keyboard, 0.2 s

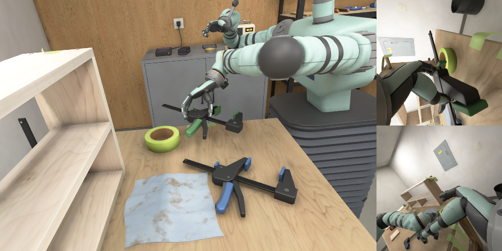R 108 122 933, 16 19 -97, -99 -1 -16, 81, tips 13 -10 103, 18 89 104, 3 90 105. L 8 337 673, -4 77 -64, 100 5 0, 61, tips 14 -8 104, 18 -83 105, 3 -80 105. Camera 422, -4 48 88, 100 8 0

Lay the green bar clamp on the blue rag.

L> x15 thumb -2 0 0
